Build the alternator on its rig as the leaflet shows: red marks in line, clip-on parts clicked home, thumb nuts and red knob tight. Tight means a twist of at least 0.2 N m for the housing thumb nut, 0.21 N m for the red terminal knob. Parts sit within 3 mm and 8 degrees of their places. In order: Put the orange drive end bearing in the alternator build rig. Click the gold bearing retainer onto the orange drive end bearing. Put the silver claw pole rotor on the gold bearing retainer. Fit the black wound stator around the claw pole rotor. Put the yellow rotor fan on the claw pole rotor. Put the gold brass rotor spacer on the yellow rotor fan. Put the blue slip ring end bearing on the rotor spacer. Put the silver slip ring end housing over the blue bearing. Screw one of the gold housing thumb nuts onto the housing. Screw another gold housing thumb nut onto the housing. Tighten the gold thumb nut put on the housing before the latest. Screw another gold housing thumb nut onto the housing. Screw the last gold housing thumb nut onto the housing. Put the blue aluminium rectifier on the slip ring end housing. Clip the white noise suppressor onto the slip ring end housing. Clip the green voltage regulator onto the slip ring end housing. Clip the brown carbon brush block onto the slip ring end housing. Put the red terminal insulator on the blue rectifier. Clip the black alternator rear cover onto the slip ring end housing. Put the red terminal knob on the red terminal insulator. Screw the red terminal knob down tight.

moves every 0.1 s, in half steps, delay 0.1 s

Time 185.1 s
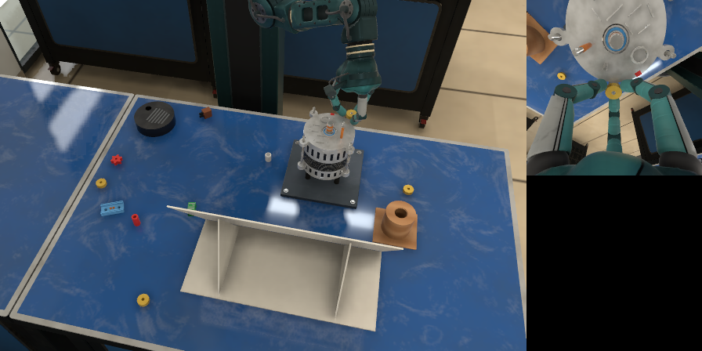C552 R550705456499600500473500596023t500479652i516510652m484509652e504671516

R499500497498482499500
R500500500500542500500
R500500500503590499500
R501500498501612498500
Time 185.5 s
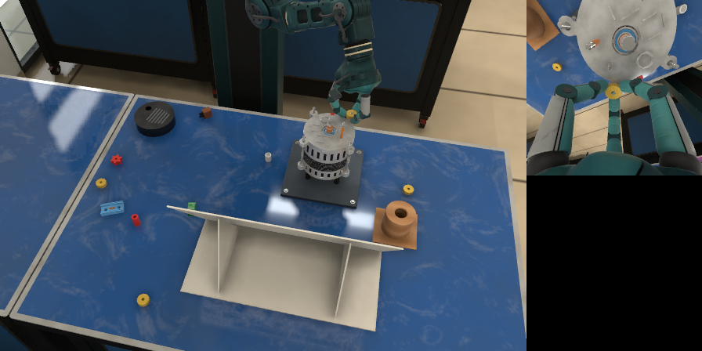C552 R550705456500600500474500597021t500480651i515509651m484509652e502672517

R501500498500614500500
R500498500499614502500
R498498499501608503500t500504499i494496497m507496497
R498500499501568503500t500501499i498499499m503499499
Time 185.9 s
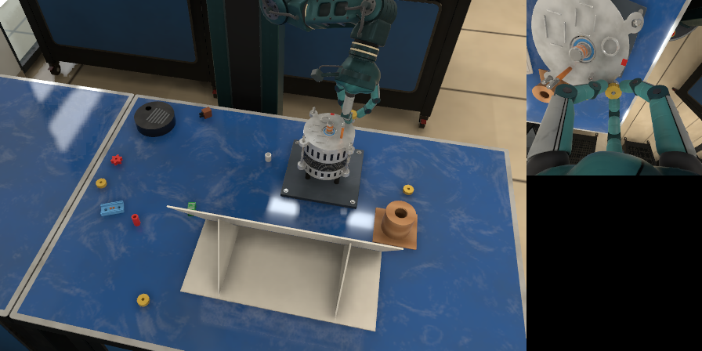C552 R551705456501600500554500584021t500480651i515509651m484509652e511666513

R498498499499518502500t500499500i501500500m499500500
R498498499500456500500i501500500
R497500501501410498500t500499500
R497500501500390500500
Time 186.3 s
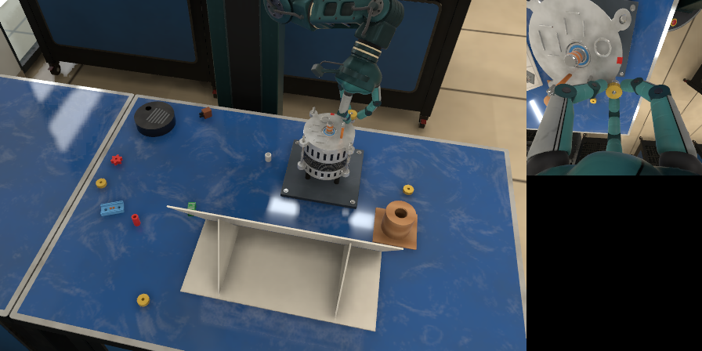C552 R551705456500600500552500585024t500479651i517510652m483510652e513664512

R500500500500386500500t500501501i501501501m500500501
R500500500500384500500t500503501
R500500500499392497500
R500500500499432497500t500501499i498499499m503498498
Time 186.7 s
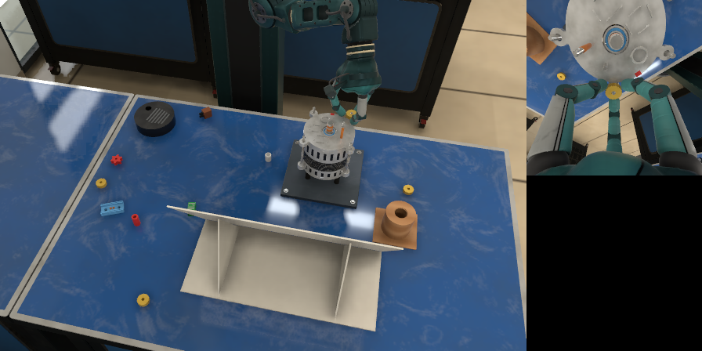C552 R550705456499600500473499596025t500479653i518511653m482510653e504671516

R500500500499482497500t500504498i493496497m508496496
R500500500500542500500t500506496i490494495m511494494
R500500500500588500500t500505498i494496497m508495496
R502498501500610500500m508495496
